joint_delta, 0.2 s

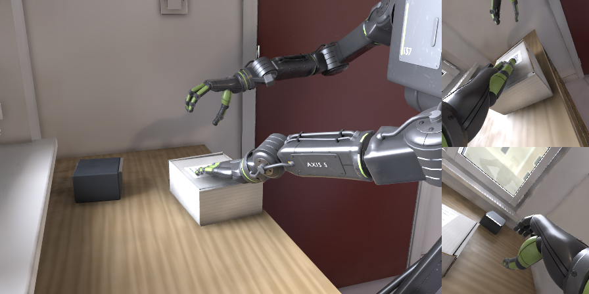R joints 21 61 -34 109 22 -27 43, 553 -282 172, 51 15 -85, 83 20 53, 70, tips 15 4 124, 21 89 125, 4 89 125, -12 90 122, -27 91 108. L joints 53 34 -81 86 82 -23 -27, 506 20 46, 15 -26 -95, -42 86 -30, 27, tips 56 -104 74, 27 -143 98, 5 -150 106, -17 -145 98, -39 -123 85. Torso joints 445. Base. Camera 614 893 458, -9 -95 -31, -100 9 -1

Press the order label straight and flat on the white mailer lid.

R502499498498502501499499t500500500i500500501m500499500r500500500l500500501 L481476507438569503405489t500500500i500500500m498504504r499500499l500500501 B500500500
